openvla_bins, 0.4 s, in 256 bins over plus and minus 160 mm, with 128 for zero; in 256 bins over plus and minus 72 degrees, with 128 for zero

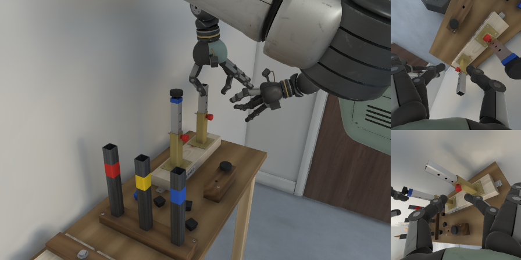R 138 -90 1007, -93 25 27, 35 35 87, 33, tips 0 -26 145, 23 101 130, 0 24 146, -23 102 130. L 51 -114 866, 11 83 55, -99 10 5, 41, tips 0 30 145, 23 -102 130, 0 -29 147, -23 -102 130. Base. Camera 587, 3 -88 -47

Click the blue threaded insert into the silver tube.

128 128 128 128 128 128 66 128 128 128 128 128 128 128 128 128 128 128 128 126 174 89 122 104 111 83 128 128 128 128 128 128 128 128 128 128 128 128 128 128 128
